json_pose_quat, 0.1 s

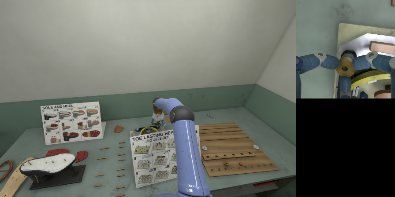R 697 -58 95, 18 -9 -98, -91 37 -20, 24, tips 0 -19 132, 17 10 131, -18 10 131. Base. Camera 28 137 807, 82 -14 -56, -16 -99 0
{"arm": {"position": [0.697, -0.058, 0.095], "rotation": [0.048, -0.554, 0.827, -0.089], "gripper": 0.024, "thumb": [0.000, -0.019, 0.132], "index": [0.017, 0.010, 0.131], "middle": [-0.018, 0.010, 0.131]}, "base": [0.000, 0.000, 0.000]}

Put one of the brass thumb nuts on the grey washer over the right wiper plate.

{"arm": {"position": [0.696, -0.056, 0.098], "rotation": [0.022, -0.556, 0.830, -0.043], "gripper": 0.009, "thumb": [0.000, -0.014, 0.128], "index": [0.011, 0.006, 0.127], "middle": [-0.010, 0.007, 0.127]}}
